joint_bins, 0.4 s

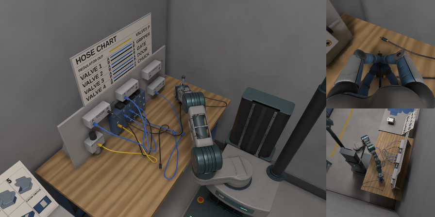R joints 50 87 57 70 13 5 145, -380 -540 76, -69 -34 -64, 9 84 -54, 7, tips 0 -13 152, 11 0 152, 0 13 153, -15 0 153. Torso joints 579. Base. Camera 788 41 1146, -62 -39 -69, -54 84 1

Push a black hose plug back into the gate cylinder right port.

130 154 114 141 65 124 80 0 128 128 128 128 128 128 128 128 128 128 128 128 128 128 128 128
